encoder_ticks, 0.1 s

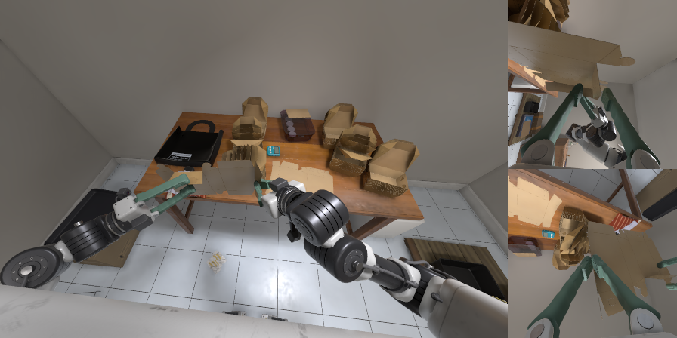R joints 46 17 -67 136 32 -88 7, 452 16 318, 63 44 -63, -59 81 -2, 0. L joints -9 25 20 132 -44 15 -60, 408 225 355, 66 -75 6, -10 0 100, 40. Torso joints 521. Head 6 52. Camera 161 7 767, 62 6 -78, 10 -100 0
2568,2239,1288,3592,2411,1047,2128,0,1943,2332,2272,3555,1546,2221,1364,40,521,2112,2636

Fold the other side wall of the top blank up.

2567,2239,1289,3592,2412,1047,2126,0,1883,2319,2281,3524,1552,2305,1257,61,521,2111,2636
